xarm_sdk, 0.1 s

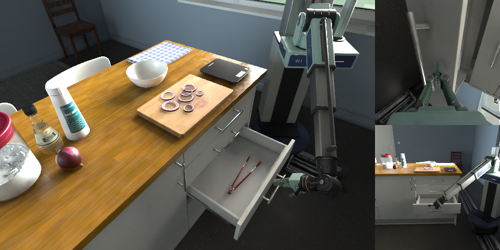R 698 -198 552, -42 -64 -64, -35 -54 77, 0. Base. Camera 1369 -506 1493, -74 -12 -67, -12 99 -4
arm.set_servo_cartesian([697.9, -197.7, 551.7, 129.9, 0.1, -32.8])
arm.set_gripper_position(0)
base.move(0.0, 0.0, 0.0)

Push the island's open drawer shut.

arm.set_servo_cartesian([683.9, -219.6, 551.5, 129.9, 0.2, -32.8])
base.move(-0.1, -0.2, 0.0)
